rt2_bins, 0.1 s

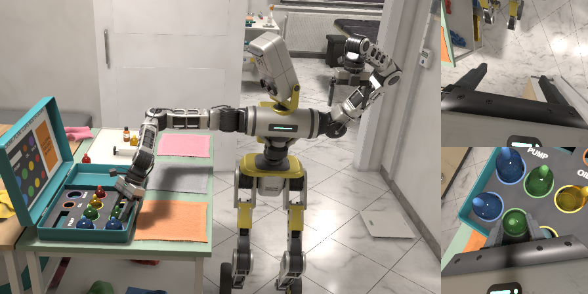R 451 -606 48, 36 -38 -85, -73 -68 -1, 46. L 287 184 441, 0 0 -100, 0 100 0, 110. Base. Camera 1758 -276 955, -90 1 -43, -1 100 5

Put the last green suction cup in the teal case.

0 128 128 128 128 128 128 115 128 128 128 128 128 128 0 128 128 128
